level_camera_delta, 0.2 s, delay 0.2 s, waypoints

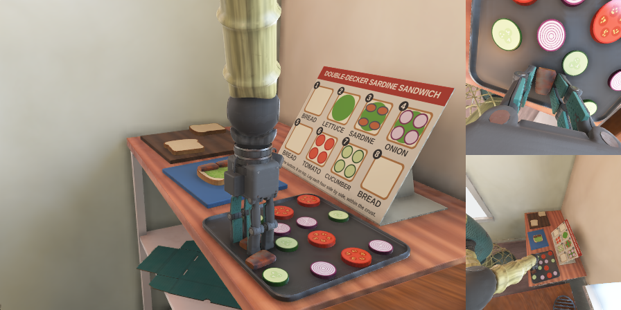R 34 371 658, 0 100 0, 56 0 -83, 40. Base. Camera 394, 0 32 95, 100 0 0

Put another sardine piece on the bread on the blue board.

R499502499500501500491 B500500500
